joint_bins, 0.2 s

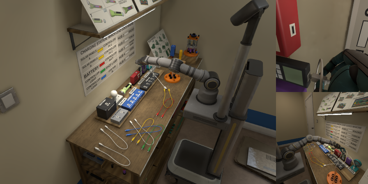R joints -17 68 -51 61 10 16 -13, 700 -198 141, 6 -73 -68, 100 4 6, 0, tips 13 30 91, 15 47 93, 5 38 53. Torso joints 571. Base. Camera 0 1216 1002, 37 -71 -60, -89 -46 0

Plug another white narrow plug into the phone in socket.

128 129 128 128 128 127 129 0 128 128 128 128 128 128 128 128 128 128 128 128 128
